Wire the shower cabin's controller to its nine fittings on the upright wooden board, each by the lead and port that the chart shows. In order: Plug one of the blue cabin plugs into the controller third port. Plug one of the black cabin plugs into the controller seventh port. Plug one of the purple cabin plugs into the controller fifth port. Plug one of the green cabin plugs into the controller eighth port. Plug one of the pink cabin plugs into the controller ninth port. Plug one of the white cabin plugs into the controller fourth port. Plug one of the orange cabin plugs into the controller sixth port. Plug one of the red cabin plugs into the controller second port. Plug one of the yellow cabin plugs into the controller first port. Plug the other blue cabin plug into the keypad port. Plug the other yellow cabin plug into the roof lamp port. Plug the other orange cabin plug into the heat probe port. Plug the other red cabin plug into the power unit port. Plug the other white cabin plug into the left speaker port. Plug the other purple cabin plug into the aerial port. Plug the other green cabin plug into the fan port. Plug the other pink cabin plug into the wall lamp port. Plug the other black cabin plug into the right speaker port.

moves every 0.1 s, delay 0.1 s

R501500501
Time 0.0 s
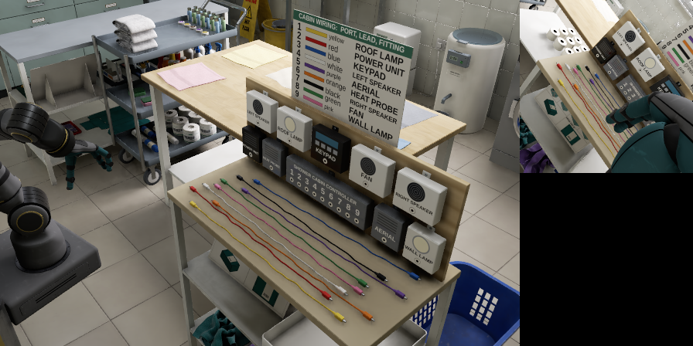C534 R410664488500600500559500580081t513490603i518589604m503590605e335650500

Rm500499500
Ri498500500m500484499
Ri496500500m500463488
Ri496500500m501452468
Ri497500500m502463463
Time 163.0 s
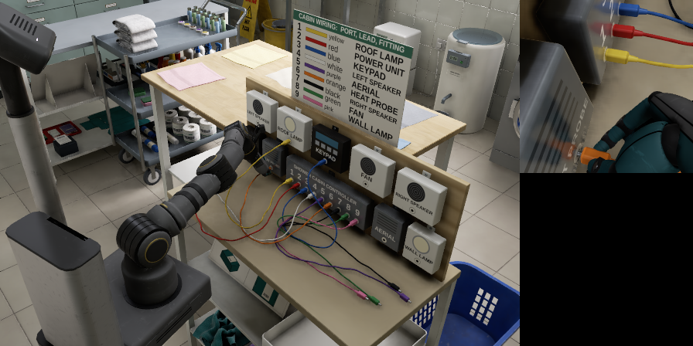C534 R511747622523567571543558431000t511531603i513549605m505538553e477691530

R506500505
R506501505500501500500
Rt509526487
R505501504t506526487
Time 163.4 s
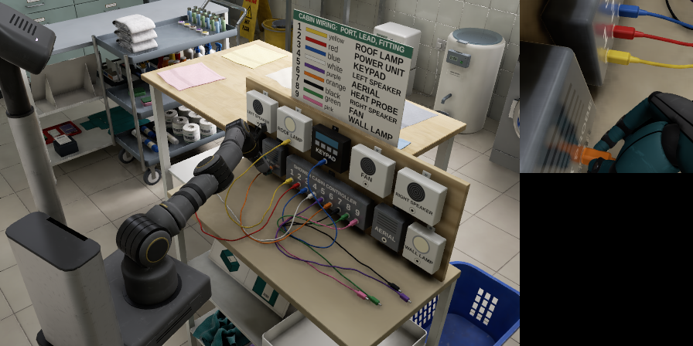C534 R511747623523568570541558430000t510532603i513549605m505538553e476693532

hold
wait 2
R501501501t505517493i504479491
R499500499t501504499i501495499
R498500499t500499500i500501500
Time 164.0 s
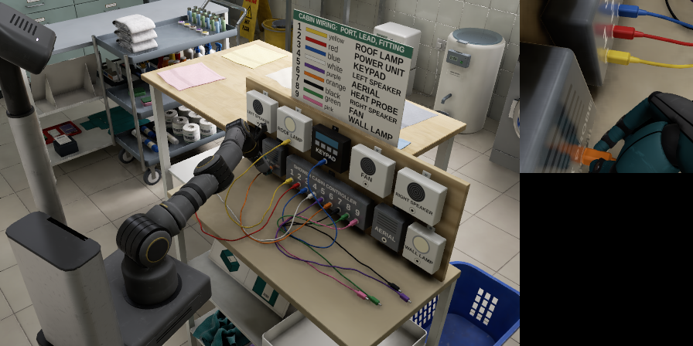C534 R511747623523568570541558430000t509532603i513550606m505538553e476692532

R499500499t500499500i500501500
Rt500498500i500501500
Rt500498500i500502500
Rt500497500i500502499
Ri500502499
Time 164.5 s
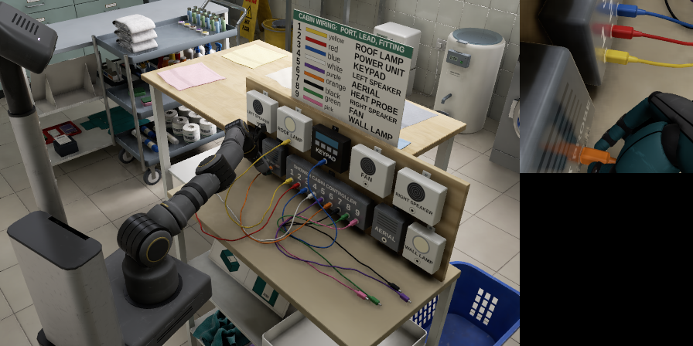C534 R511747622523567570541558430003t509529603i513552606m505538553e477691531

Rm500500502
Rt502498501m500498503
Rt503498501m500499506
R500499499m500500504
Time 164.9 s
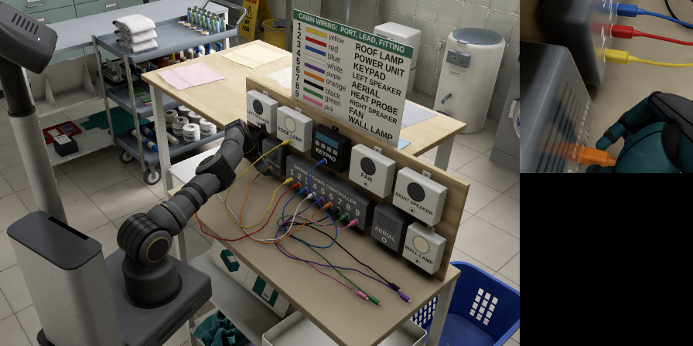C534 R511747622523567570541558430007t511526604i513555605m505536556e477691531

Rm500500503
Rm500500502
Rm500500502
Rm500500502
Rm500500502
R499496496m500500502
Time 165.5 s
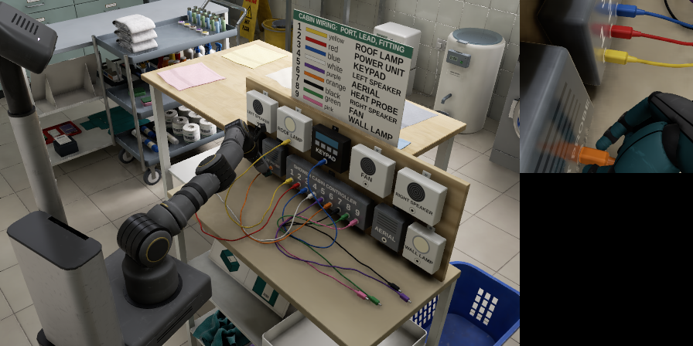C534 R511747622523567570541558430008t512525604i513555605m505537560e477691530

R495491489
R488484483500495498500
R479481479500488495500m500500501
R472481480499480491500e516466467
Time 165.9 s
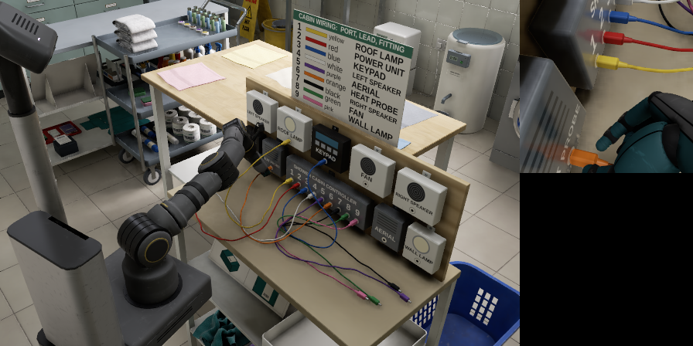C534 R509744619523567571544558431008t512525604i513555605m506537562e479687528

R466484483499473488500
R463486487498468486500
R462488489498466486500
R461489490498466485500
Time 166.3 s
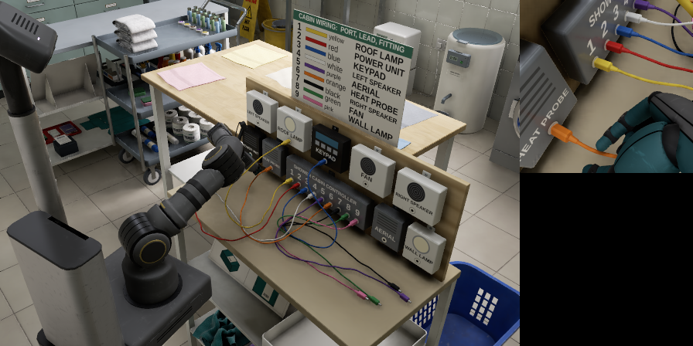C534 R498739614510565575569550448008t512525604i513555605m506536562e484677518

R462490490498466485500
R461492490499466485500
R460495490499465486500e497482480
R458499490499465486500e497485483
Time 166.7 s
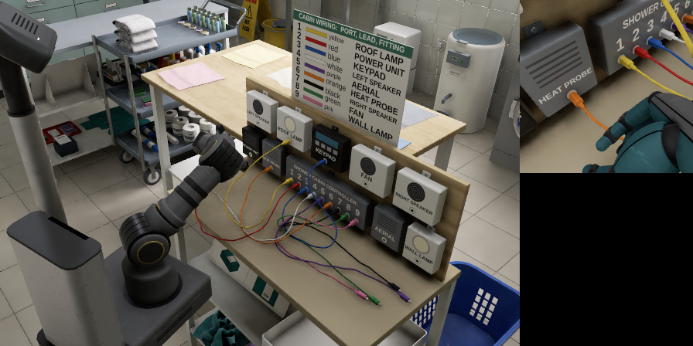C534 R483736610490566575593534482008t512525604i513555605m506536562e483666509

R457502490498465485500e497488486
R455506490499465485500e497490490
R454509491499466485500e498493494
R453513491499466486500e499496497
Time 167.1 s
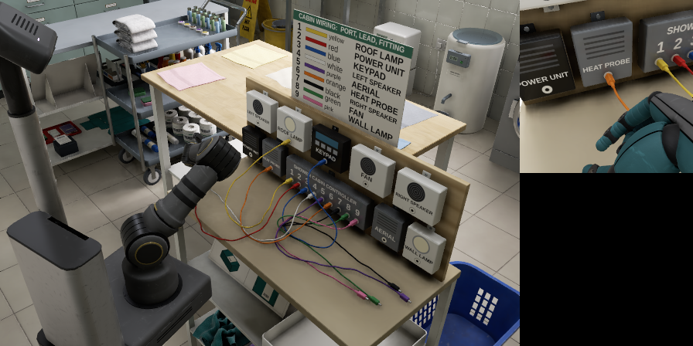C534 R468737606474570567597517520008t512525604i513555605m506536562e483663505

R453515491499466485500e499499500
R458521492499468487500e503506505
R468530495499474489500e508517511
R481535499499482493500e512524514
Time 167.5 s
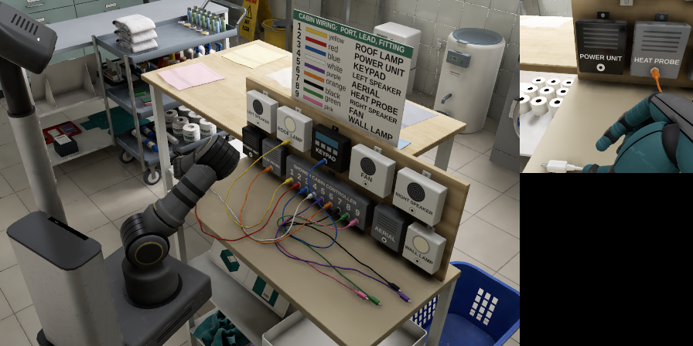C534 R454743602464575555585503552008t512525604i513555605m506536562e483664507

R492534501499490496500
R499525502
hold
hold
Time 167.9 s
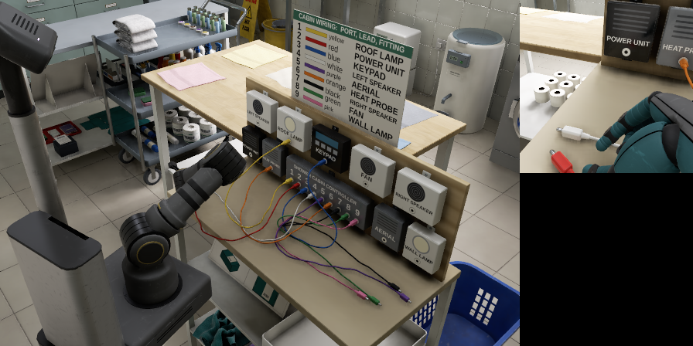C534 R452753603462577551580500560008t512525604i513555605m506536562e486671511

R501501500
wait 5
R501499501
hold
hold
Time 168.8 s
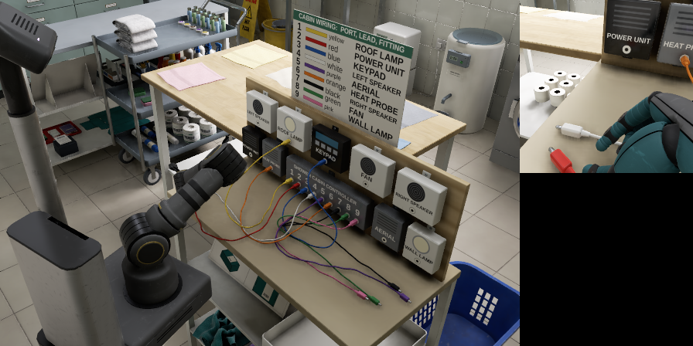C534 R452753603462577552580500559008t512525604i513555605m506536562e486671511

hold
R497501501501507500500
R494503503501514500500
R491504504500519500500
R491504505500522500500
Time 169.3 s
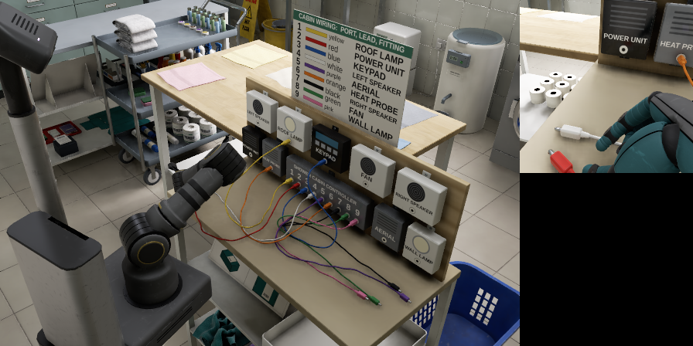C534 R451754604466576555585500552008t512525604i513555605m506536562e484672515

R491504505500522500500
R490505505500522500500
R491510508500517500500
R493515511500512499500e488521524
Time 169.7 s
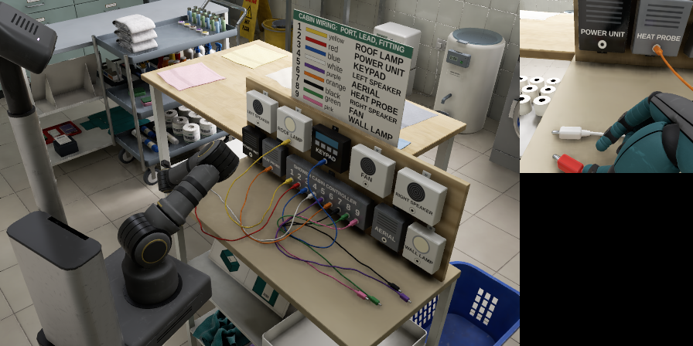C534 R449755605478576561594500533008t512525604i513555605m506536562e480675521

R495516511
R498512508
R499506504
R500502502
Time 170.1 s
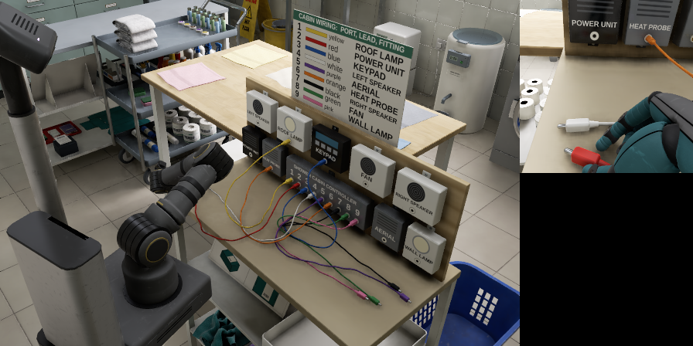C534 R447760609485576563597500523008t512525604i513555605m506536562e476681528

hold
Rt500501500i500498500
Rt500503500i500496500
R501501500
Rt499503500i500496500
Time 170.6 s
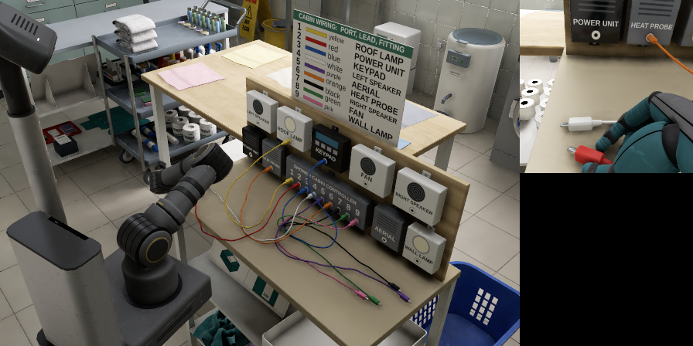C534 R446760609485576563597500523005t513527604i513552605m506536562e476681528

Rt499503500i500496500
Rt499503500i500495500
Rt499501499i500498499
Rt500505498i501494498m500500499
Rt500509497i502491496m500500497
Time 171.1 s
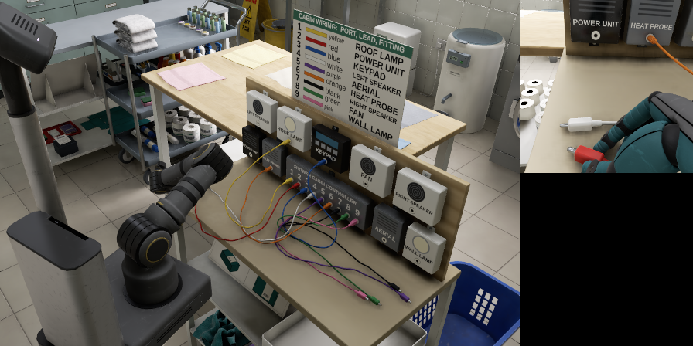C534 R447760609485576563597499523003t514528604i513550606m506537562e476681528

Rt500510497
Rt500510497i501491497m500500497
Rm500500497
hold
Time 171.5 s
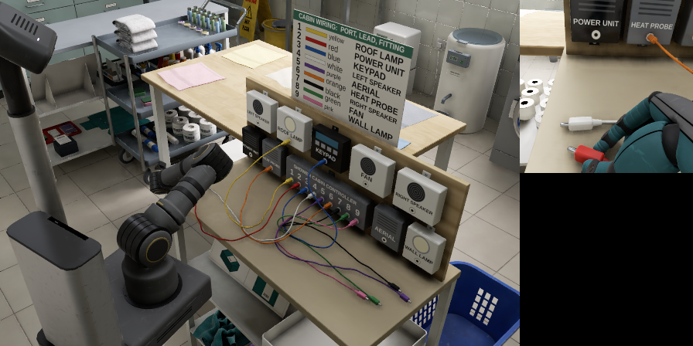C534 R446760609485576563597500523001t514528604i513548605m506537559e476681528

Rm500500497
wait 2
R501491499501502503500t500511497m500500498
R501481500502504506500
R506472503504508512500t500509497i501492497m500500498
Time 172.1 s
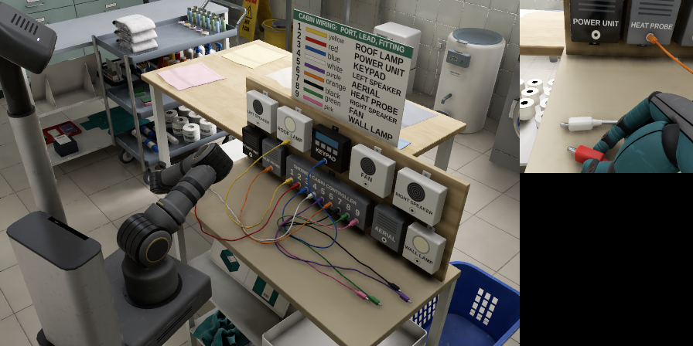C534 R446760609485576563597500523001t514529604i513548605m506537556e476681528

R512470506506512517500t500505499i501495499m500501498
R519472510508516523500t500503499i501496499m500501499
R524476513509519526500m500500501e519504483
R527479516510520528500t500504499
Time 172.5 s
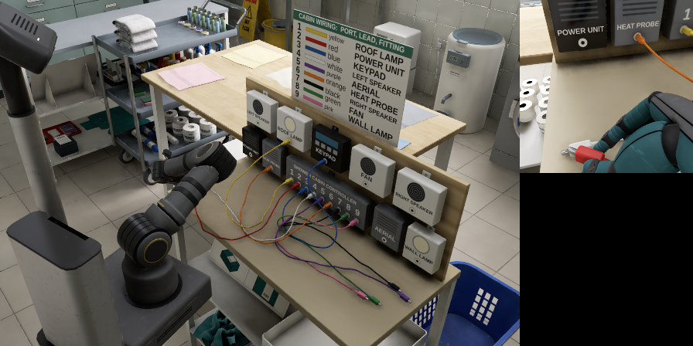C534 R449751611481570569598515512002t513529604i513549606m506538553e479678524

R528482517510521528500t501506499i501494498
R530485518511521528500t501507498i501493497
R530489518511521529500t501508497i501492497m500501499
R532494519511521529500t501510497i501491497
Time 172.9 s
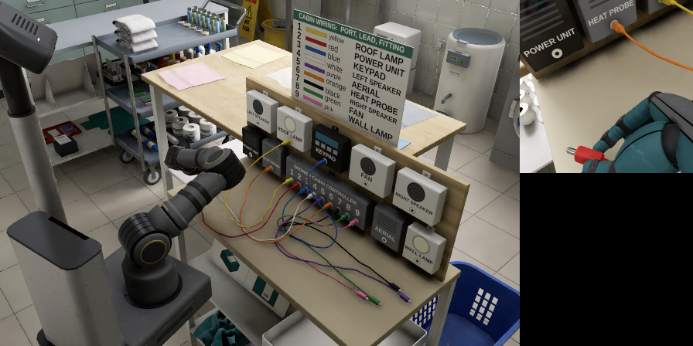C534 R458744618478554581587549491002t513528604i514549605m506537555e486682519

R533498520511521529500t501510497i501490497m500501498e514524493
R534503520511521528500e512527496
R535506521511521528500t501510497i502489496e510530498
R536509522511521528500
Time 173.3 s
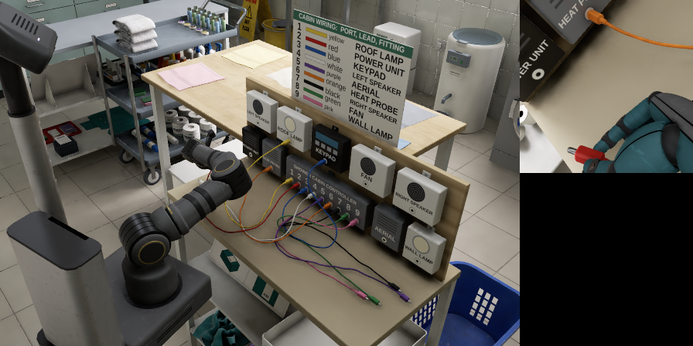C534 R467743624482540590566572481002t513529604i513549605m506538553e489688517

R537511523510520528500
R537512525509518526500
R536512526508516522500
R531511523506512516500
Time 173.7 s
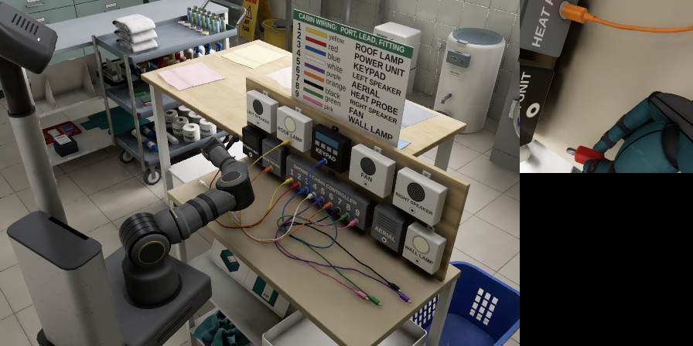C534 R479745632493527596535591477002t513529604i514548605m506538553e491697518

R525509518504508510500
R515505510503504505500
R508502505t501509497i501492497
Rt501505498i500495498
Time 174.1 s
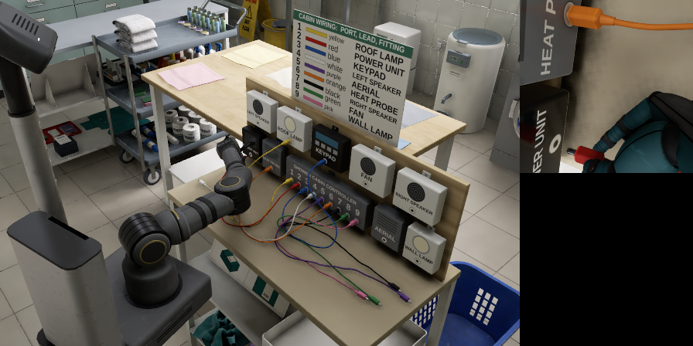C534 R488749640500521598518596479002t513529604i514548605m506538553e488703522

Rt501504499i500496499m500499501
Rm500499502
hold
R501499500m500500502
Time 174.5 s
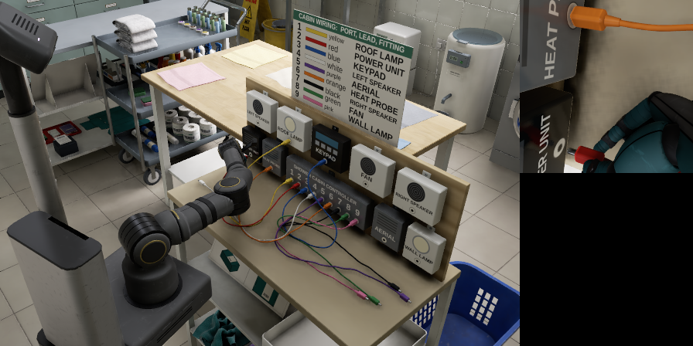C534 R489749640500520598518596480002t514528604i513549606m506537554e488703522

R503498502
R504498503
R505498504
R505499504
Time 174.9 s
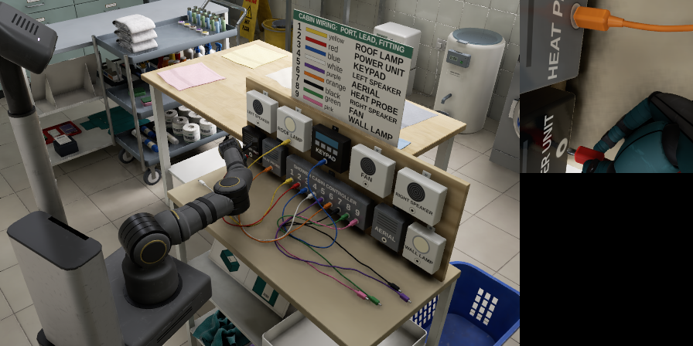C534 R489748641500520598518596480002t514528604i513549606m506537555e488704523

R505499504
R504499503
hold
Rt501506499i501494498
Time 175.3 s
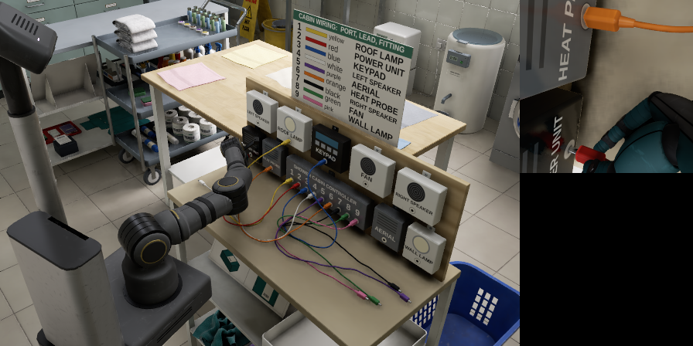C534 R490748642500521598518596480002t513529604i513549606m506537555e487704524

Rt502507498i501493497m500500499
Rt502508498i501492497
Rt502509497i501491497m500500498
Rt502513495i502487495
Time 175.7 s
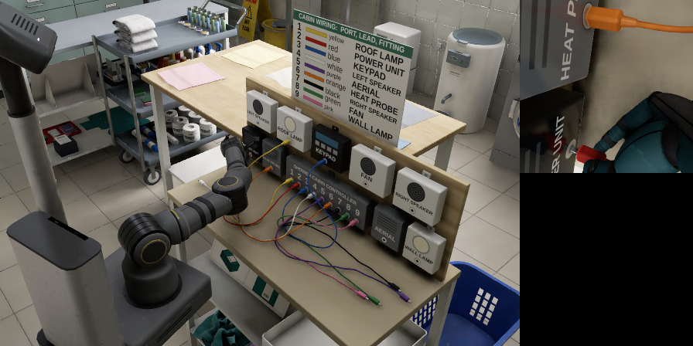C534 R490748642500520598518596480002t513529604i513549605m506538555e487704524

R504500502498501502500t503522491i504478490
R505500503496502504500t504528486i506471484
R505500504495502505500
R505499504496502505500t506528486i506471484
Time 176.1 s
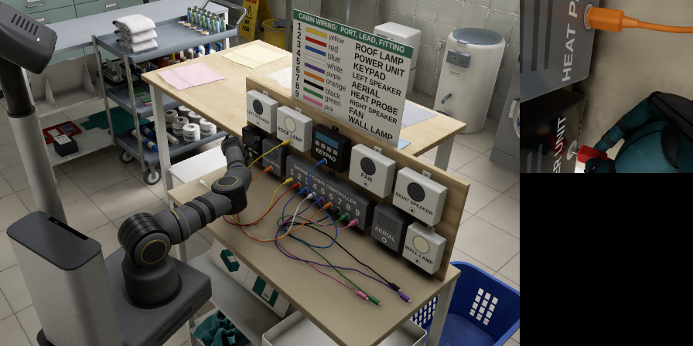C534 R491748642500522598517596478000t512531604i514549605m506537554e486704524

R505499503t507527486i506470483
R504499502499501502500
hold
hold
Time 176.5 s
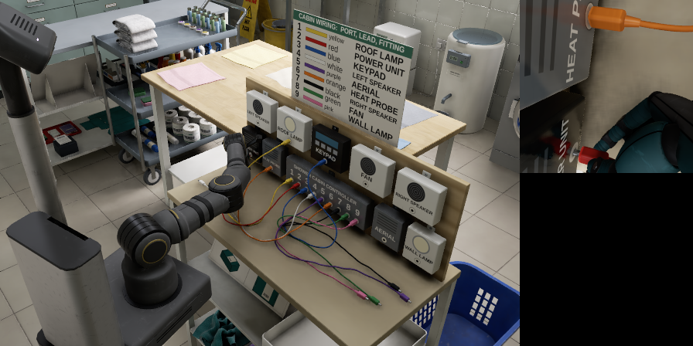C534 R491748643500526597512596474000t511531603i513549605m506537553e484704526

hold
R505499502499501501500
R506499503499501502500
R508498505498502503500
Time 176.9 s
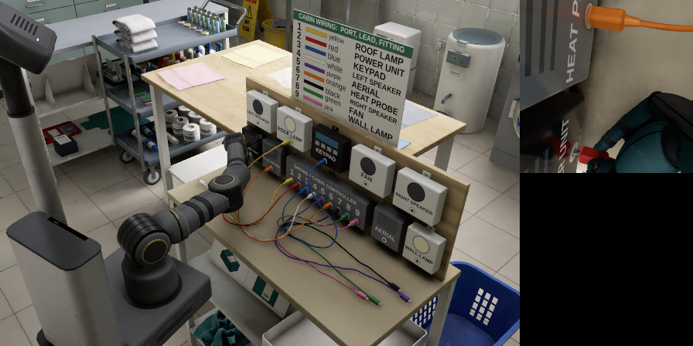C534 R491748643501527596511596474000t511532603i513549605m506537553e484704526

R509498506497502503500
R510498506497502503500t509526487i506471484m500500499
R510499506
Rt507526487i506470483
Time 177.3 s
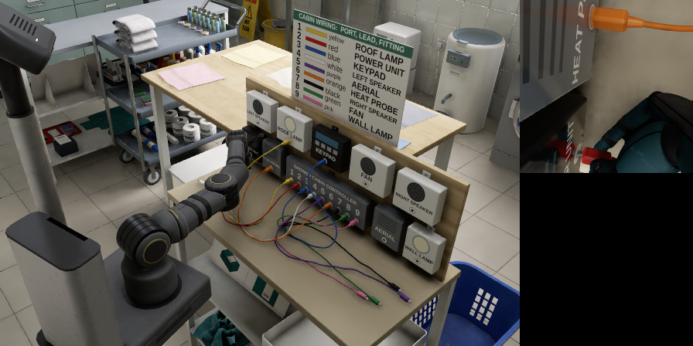C534 R492748643501530595508595470000t509533603i513550605m506538553e481705529

hold
hold
hold
hold
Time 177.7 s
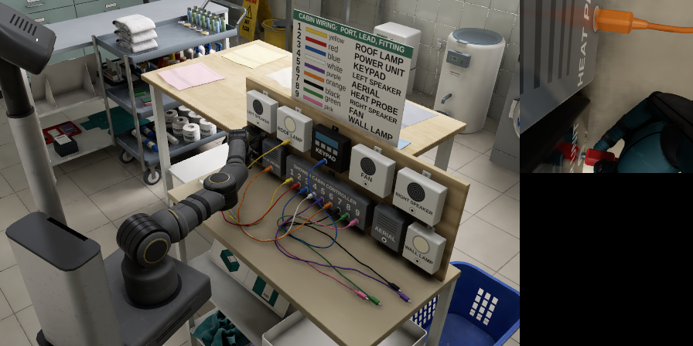C534 R493748644501531595507595469000t505534602i513550605m506537553e480705530

hold
R506499504
hold
R507499505
hold
R507499505
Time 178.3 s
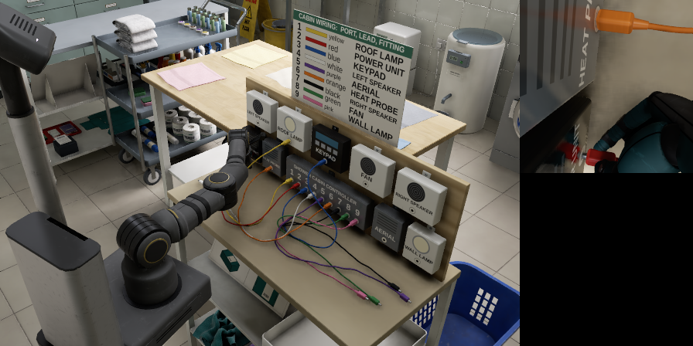C534 R493748644501531595507595469000t505534602i513550605m506537553e480705530

hold
hold
hold
R505500504503499497500
R504500502506498493500
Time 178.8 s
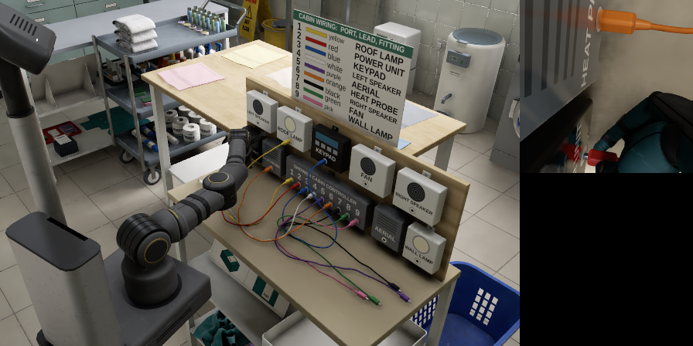C534 R493748644501531595507595469000t504534602i514550605m506537553e480705530

R502500501508497491500
R501500500509497490500
hold
hold
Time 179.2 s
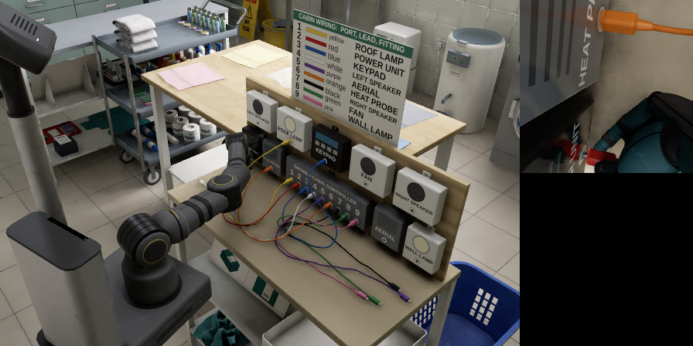C534 R493748644500523597515596477000t505533602i514550605m506537553e485705526

hold
R502498502501500499500
hold
hold
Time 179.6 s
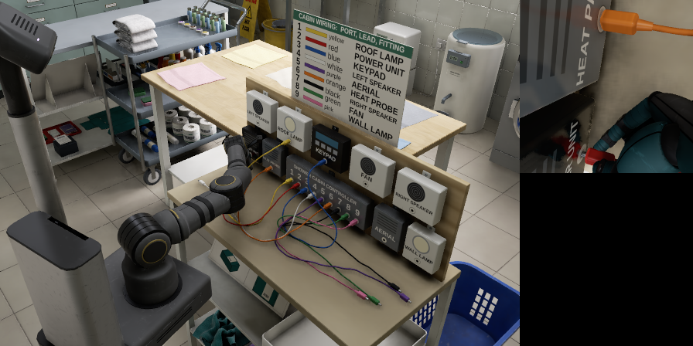C534 R493748644500522598517596479000t506533602i514550605m506537553e485704526

hold
R501500500500500500500
Rt509525487
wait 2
R501500500500500500500
Rt508526486
hold
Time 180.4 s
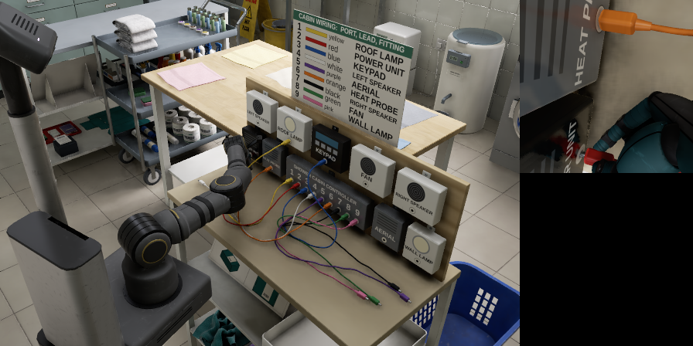C534 R493748643500522598517596478000t506532603i514549605m506537553e485704525

hold
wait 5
Rt504517494i503481492
Rt501503499i501497499
Rt500499500i500501500
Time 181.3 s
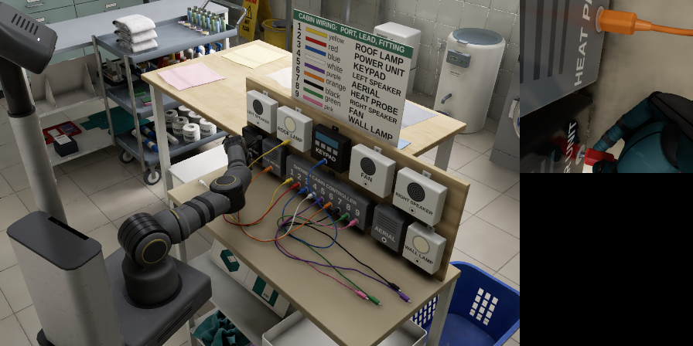C534 R493748643500522598517596478000t506532602i513549605m506537553e485704525

Rt501499500i501502500
R500500500t501499500i500502500
Rt501498500i500502500
Rt501497500i500503500
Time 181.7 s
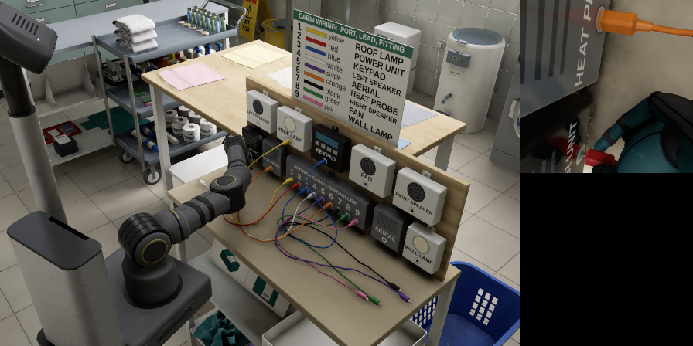C534 R493748643500522598517596479002t505530603i514552605m506537553e485704525

Ri500502500
hold
Rt502498500m500499502
Rt504498501i499500500m500500505
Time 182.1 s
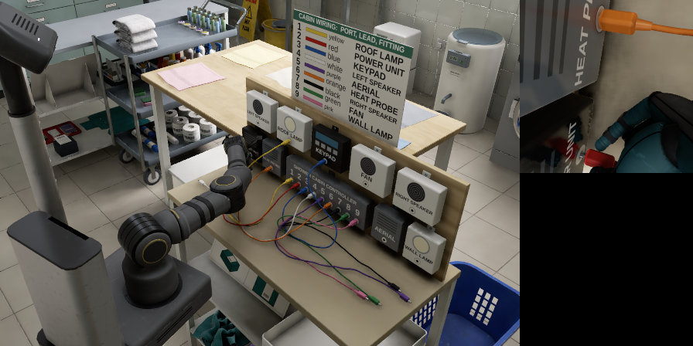C534 R493748643500522598517596478006t506527603i514554606m506537553e485704525

Rt505498502m500500505
Rm499500505
Rt503499501m499500502
Rm500500502
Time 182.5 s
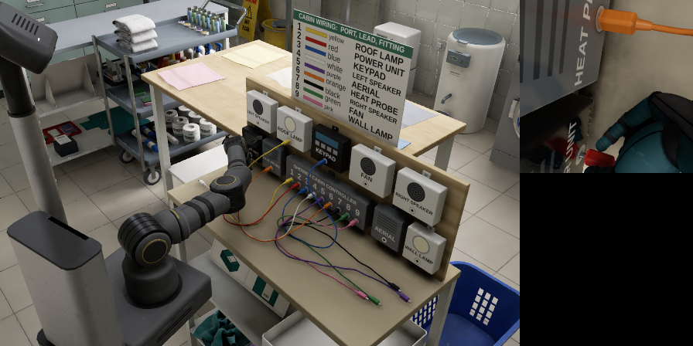C534 R493748643500522598517596478008t511525604i513554606m505537558e485704525

Rm500500502
hold
R498499499501500499500m500500502
R494500498502500498500t501502500i500498500m500500502
Rt500505500i500494500m500500502
Rt500505500
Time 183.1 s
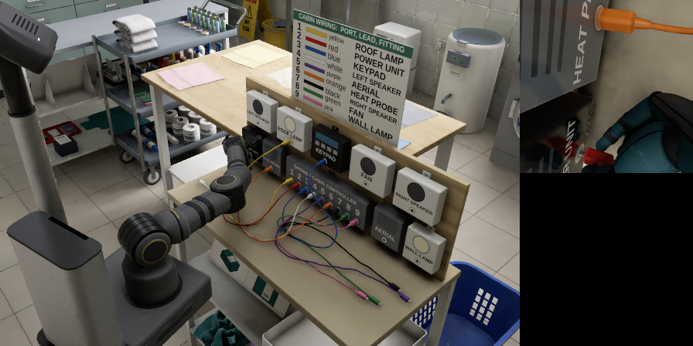C534 R492748643500521598518596480007t513525605i513554606m505537561e486704525

Rt500505500i501494500
Ri500498500
Rt501504498i501494498
Rt501508497i502490496m500500498
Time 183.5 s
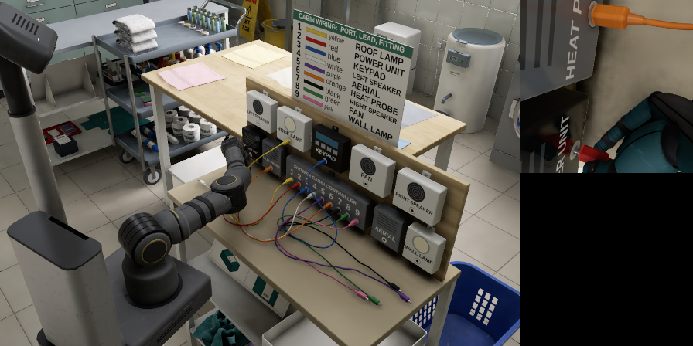C534 R491749643500520598519596480003t512528605i513550606m505537562e486704525

Rt501511496i502487495m500500497
Ri502489496
Rm500500497
Rm500500497
hold
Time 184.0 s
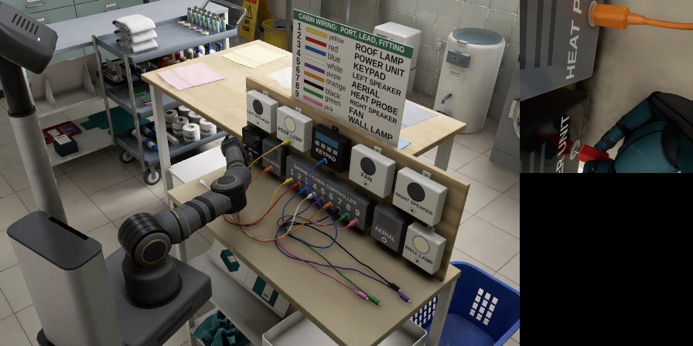C534 R491749643500520598519596480001t513529604i514549605m505537559e486704525

hold
R502498501498501503500t501514496i502486495m500500497
R504498503496501505500t503523490i504477489
R505498504495501506500t504529485i506471483
R506499504496501505500i506470483m500501498
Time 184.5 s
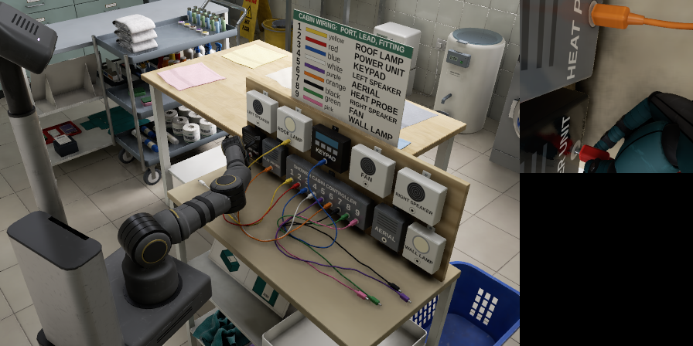C534 R491748643501522598517596478000t512530604i513549606m506537555e485704525

Rt506528485i507469482
hold
Rt507527486m500500499
R504499502500501500500
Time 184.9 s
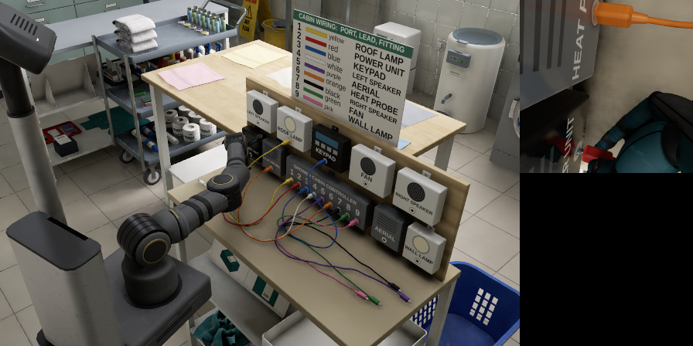C534 R491748644500526597512596474000t510532603i513549605m506538553e483705527

hold
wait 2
R506499503500501501500
R507498503499501502500
R509498504498501503500
